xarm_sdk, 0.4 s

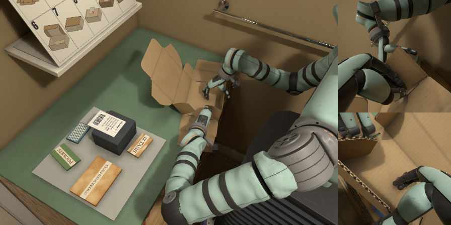R 401 -117 848, -29 -13 -95, 86 40 -32, 73, tips 13 -5 104, 17 81 106, 3 81 105. L 379 -7 844, 23 -64 -73, -25 69 -68, 5, tips 13 -31 104, 18 -48 105, 3 -48 105. Base. Camera 97 638 1695, 37 -51 -77, -79 -62 3
right.set_servo_cartesian([400.6, -117.3, 847.9, -161.6, -0.2, 115.0])
right.set_gripper_position(774)
right.move_thumb(12.7, -4.8, 104.2)
right.move_index(16.7, 80.9, 106.2)
right.move_middle(3.2, 81.4, 105.1)
left.set_servo_cartesian([378.7, -7.4, 843.6, -137.1, 0.1, -160.3])
left.set_gripper_position(50)
left.move_thumb(12.6, -30.5, 104.2)
left.move_index(17.6, -47.9, 104.8)
left.move_middle(3.1, -47.9, 104.8)
base.move(0.0, 0.0, 0.0)

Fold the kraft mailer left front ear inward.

right.set_servo_cartesian([399.4, -120.0, 835.4, -159.1, -0.2, 115.0])
right.set_gripper_position(813)
right.move_thumb(12.7, -4.4, 104.3)
right.move_index(18.9, 85.7, 104.0)
right.move_middle(3.3, 85.2, 105.0)
left.set_servo_cartesian([381.2, -54.0, 840.1, -137.5, 0.0, -176.6])
left.set_gripper_position(58)
left.move_thumb(12.9, -29.6, 104.8)
left.move_index(17.6, -48.4, 104.9)
left.move_middle(3.1, -48.0, 105.5)
base.move(0.1, 0.1, 0.0)
